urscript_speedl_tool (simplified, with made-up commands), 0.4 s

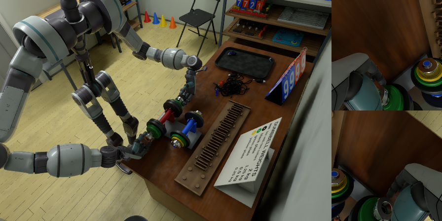R -196 1002 663, 57 -1 82, 15 98 -10, 40, tips 21 17 153, 21 100 155, 9 55 93. L 20 979 941, -56 0 -83, -14 -99 10, 43, tips 21 -16 153, 21 -105 155, 9 -55 93. Base. Camera 1090, -7 75 65, 100 9 0

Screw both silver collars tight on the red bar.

right: speedl(in_tool([0.000, -0.007, 0.000, 0.00, 0.00, 0.00]), a=5)
right: rq_move(169)
right: set_thumb([0.000, 0.000, 0.000])
right: set_index([0.000, 0.000, 0.000])
right: set_middle([0.000, 0.000, 0.000])
left: speedl(in_tool([-0.016, 0.101, 0.004, 0.00, 0.00, 0.00]), a=5)
left: rq_move(172)
left: set_thumb([0.000, 0.000, 0.000])
left: set_index([0.000, 0.007, -0.001])
left: set_middle([0.000, 0.000, 0.000])
set_base([0.000, 0.000, 0.000])
